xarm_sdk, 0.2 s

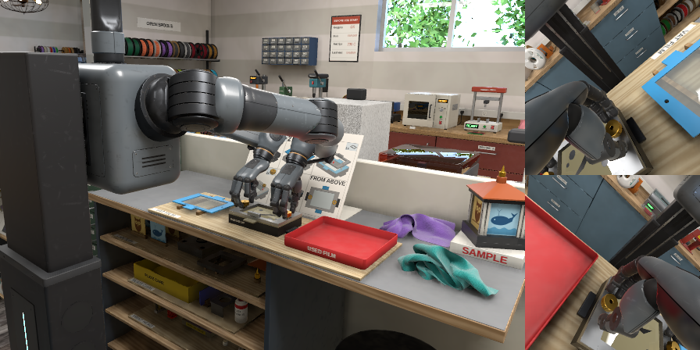R 514 -138 68, -1 1 -100, -100 -5 1, 36, tips 17 21 123, 26 75 125, 6 74 124, -13 41 65. L 508 21 66, 0 1 -100, 100 -3 0, 41, tips 17 -19 123, 26 -76 124, 6 -76 124, -13 -40 67. Base. Camera -473 -838 473, 75 61 -24, 63 -77 2
right.set_servo_cartesian([513.9, -137.5, 68.2, 179.4, 0.8, -87.2])
right.set_gripper_position(320)
right.move_thumb(17.5, 21.5, 123.4)
right.move_index(26.0, 74.5, 124.6)
right.move_middle(5.6, 73.7, 124.0)
right.move_ring(-13.2, 40.7, 65.3)
left.set_servo_cartesian([507.7, 21.3, 66.2, 179.7, -0.5, 88.3])
left.set_gripper_position(361)
left.move_thumb(16.7, -18.7, 123.4)
left.move_index(26.2, -76.0, 124.4)
left.move_middle(5.6, -76.0, 124.5)
left.move_ring(-13.1, -40.3, 66.8)
base.move(0.0, 0.0, 0.0)

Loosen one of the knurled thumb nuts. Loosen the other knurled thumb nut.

right.set_servo_cartesian([513.3, -139.3, 67.7, 179.3, 0.8, -110.5])
right.set_gripper_position(353)
right.move_thumb(16.5, 18.9, 124.0)
right.move_index(26.2, 75.3, 124.6)
right.move_middle(5.6, 74.8, 124.4)
right.move_ring(-13.2, 40.6, 67.2)
left.set_servo_cartesian([507.6, 19.7, 67.0, 180.0, -0.7, 65.0])
left.set_gripper_position(352)
left.move_thumb(16.9, -19.1, 123.4)
left.move_index(26.2, -75.2, 124.3)
left.move_middle(5.6, -75.1, 124.5)
left.move_ring(-13.3, -40.5, 66.6)
